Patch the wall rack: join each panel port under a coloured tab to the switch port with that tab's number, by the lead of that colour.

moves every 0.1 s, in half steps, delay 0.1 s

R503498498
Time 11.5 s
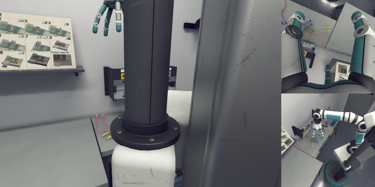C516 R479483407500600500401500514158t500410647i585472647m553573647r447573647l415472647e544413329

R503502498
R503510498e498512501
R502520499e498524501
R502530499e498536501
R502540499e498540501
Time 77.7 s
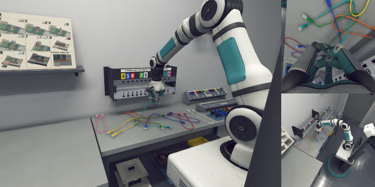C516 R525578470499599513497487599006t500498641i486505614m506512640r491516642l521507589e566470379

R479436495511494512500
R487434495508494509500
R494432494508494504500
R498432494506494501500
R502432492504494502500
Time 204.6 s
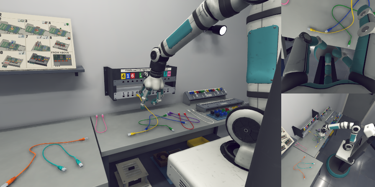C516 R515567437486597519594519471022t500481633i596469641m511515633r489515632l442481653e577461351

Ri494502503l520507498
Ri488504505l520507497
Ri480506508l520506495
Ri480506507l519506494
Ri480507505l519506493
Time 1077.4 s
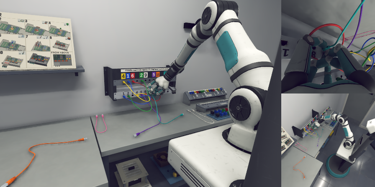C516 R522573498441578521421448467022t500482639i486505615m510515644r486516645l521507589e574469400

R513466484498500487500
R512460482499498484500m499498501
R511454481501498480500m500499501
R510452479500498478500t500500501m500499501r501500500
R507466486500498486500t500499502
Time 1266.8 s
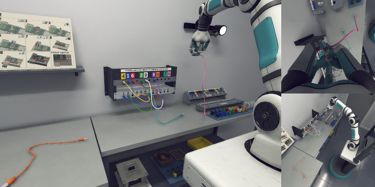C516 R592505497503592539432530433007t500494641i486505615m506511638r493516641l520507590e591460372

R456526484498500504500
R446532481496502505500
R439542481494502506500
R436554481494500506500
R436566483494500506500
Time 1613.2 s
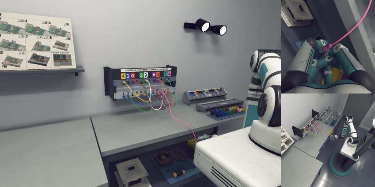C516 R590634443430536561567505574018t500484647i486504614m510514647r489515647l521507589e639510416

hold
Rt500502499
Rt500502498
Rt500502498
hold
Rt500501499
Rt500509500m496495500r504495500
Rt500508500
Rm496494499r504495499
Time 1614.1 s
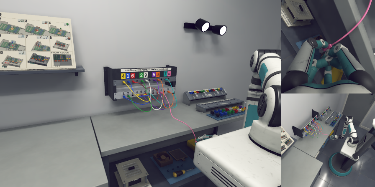C516 R590634443430536561567505574013t500488644i486504614m509513647r490514647l521507589e639510416

Rt500505498m496494497r504495499
Rt500504498m497496498r504495499
Rt500504497r504495499
Rt500501500r503497499
Rt500499500
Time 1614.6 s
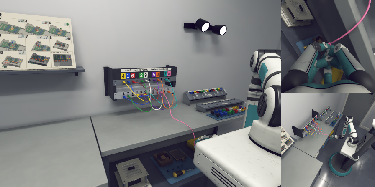C516 R590634443430536561567505574001t500496644i486504614m506507647r493508648l521507589e639510416

hold
hold
hold
Rt500501500
hold
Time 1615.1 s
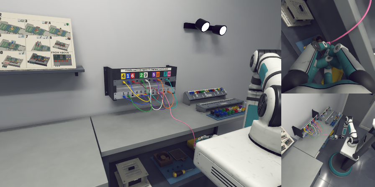C516 R590634443430536561567505574001t500494644i486504614m506507647r493508648l521507589e639510416

hold
hold
hold
hold
hold
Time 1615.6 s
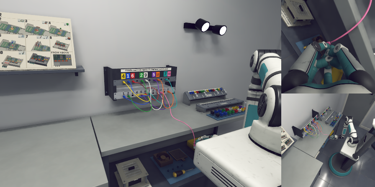C516 R590634443430536561567505574001t500494645i486504614m506507647r493508648l521507589e639510416

hold
hold
hold
hold
hold
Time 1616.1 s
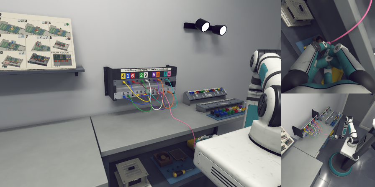C516 R590634443430536561567505574001t500494645i486504614m506507647r493508648l521507589e639510416

Rt500492502m503506501r497506501
Rt500488503
Rt500488503m503506501r497506501
Rt500488501m503506500r496506500
Rt500488501m504506500r496505500
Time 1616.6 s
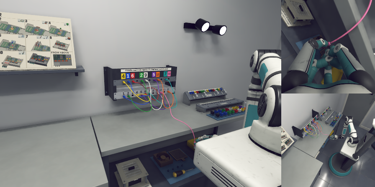C516 R590634443430536561567505574015t500484647i486504614m509512647r491513649l521507589e639510416

Rt500491500m504505500r496505500
Rt500497499m504505500r496505500
Rt500502497r497504499
Rt500504497r499502499
Rr500500499
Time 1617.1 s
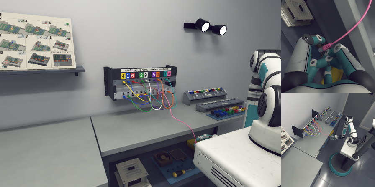C516 R590634443430536561567505574032t500474647i486504614m514518647r486519648l521507589e639510416

Rr500500499
Rt500499500
Rt500498501
R496504501t500497502
R493508504
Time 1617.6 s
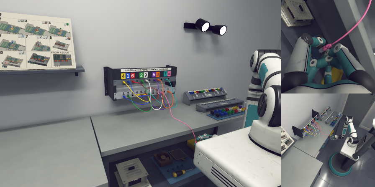C516 R590634443430536561567505574033t500476645i486504614m514519647r485520647l521507589e639510416

hold
R498500501
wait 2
Rt500509501m496494500r504495500
Rt500510501
Rt500511500
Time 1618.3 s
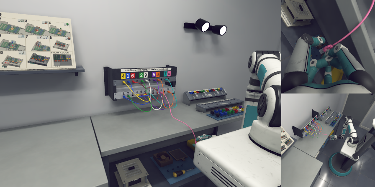C516 R589635444430536561567505574032t500475647i486504614m514519647r486519647l521507589e638511417

Rt500506499m498497499
hold
hold
hold
Rt500502498
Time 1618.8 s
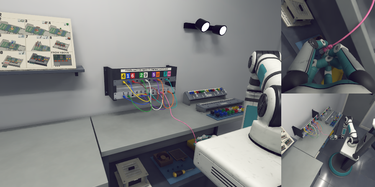C516 R589635444430536561567505574017t500486647i486504614m510513647r489515647l521507589e638511417

Rt500503498
hold
Rt500502499
Rt500503497
Rt500489501m502503500r498502500
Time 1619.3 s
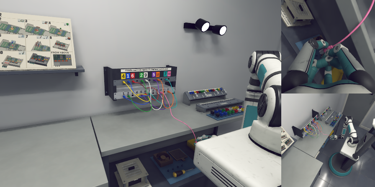C516 R589635444430536561567505574015t500489645i486504614m510513647r489515647l521507589e638511417

Rr497504500
Rt500488501
Rt500497499r499502500
Rt500503499
Rt500505499r500499500
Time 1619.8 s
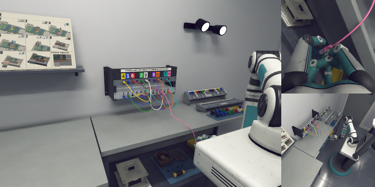C516 R589635444430536561567505574028t500477645i486504614m512516647r487519647l521507589e638511417

Rt500504500
Rt500501501
Rt500499502
hold
hold
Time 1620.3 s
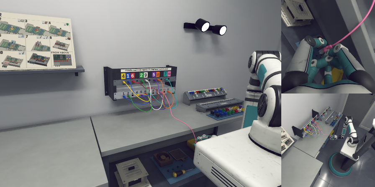C516 R589635444430536561567505574025t500481646i486504614m512516647r487518647l521507589e638511417

Rt500501499
R498498497t500502498
R498498494502500503500
R498498494505500504500
R499498496
hold
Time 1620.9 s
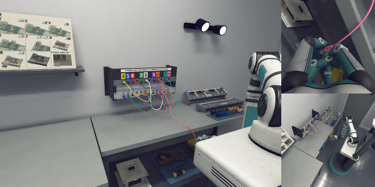C516 R589635444429535561567505574024t500482644i486504614m512516647r487518647l521507589e639513417

hold
Rt500506500m496495500r503497500
hold
hold
Rt500502500
hold
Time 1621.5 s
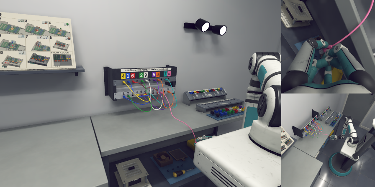C516 R588635443429534562567504574015t500488644i486504614m509512647r489515647l521507589e639513417

hold
hold
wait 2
Rt500505500m496494499r504494500
hold
Rt500505499m496494499
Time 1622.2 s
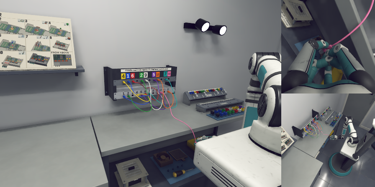C516 R588635443429534562567504574012t500489645i486504614m508511647r490515647l521507589e639513417

Rt500509495m494493497r504494499
Rt500512492m493492495r504494499
Rt500512492m492490493r504493498
Rt500511493m492488492
Rt500509494m493487492
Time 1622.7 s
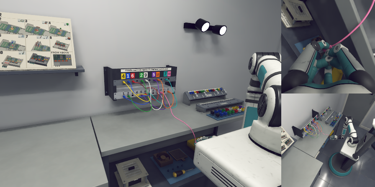C516 R588635443429534562567504574007t500492644i486504614m505510648r491513651l521507589e639513417

Rt500506496m494487492
hold
hold
Rt500515491m494491494r507490494
Rm492488492
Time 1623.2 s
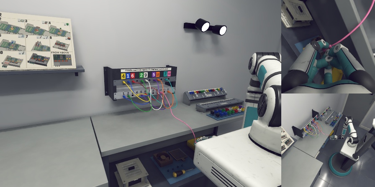C516 R588635443429534562567504574007t500491645i486504614m506508648r491512650l521507589e639513417

hold
Rm492487491r507489494
Rm492486491
hold
hold
hold
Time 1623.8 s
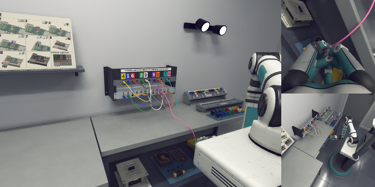C516 R588635443429534562567504574006t500493645i486504614m505509648r491513650l521507589e639513417

hold
R502490496497496492500
R505482497493494483500
R507476496492492474500
R507476496491492470500
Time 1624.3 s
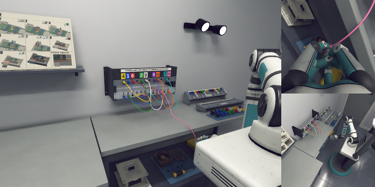C516 R589633443430539559565502576006t500493645i486504614m505510648r491514651l521507589e638507415

R511476498494496473500
R514478503496500476500
R516480502497502478500
R514480503497502478500
R510482500497500478500
